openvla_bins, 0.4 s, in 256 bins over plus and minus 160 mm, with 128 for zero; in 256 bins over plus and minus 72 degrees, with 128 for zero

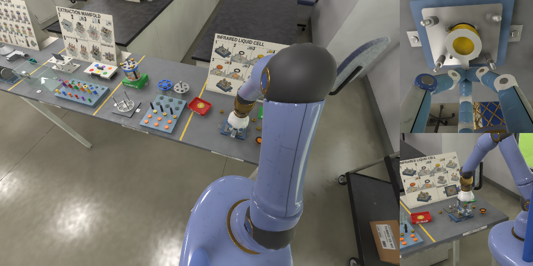R 165 -3 773, -1 53 85, 63 66 -41, 2, tips 0 -8 146, 7 4 146, -9 5 146. Base. Camera 702, 0 -53 -85

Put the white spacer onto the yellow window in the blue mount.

129 125 128 128 128 128 0 128 128 128 128 128 128 128 128 128 128 128 128
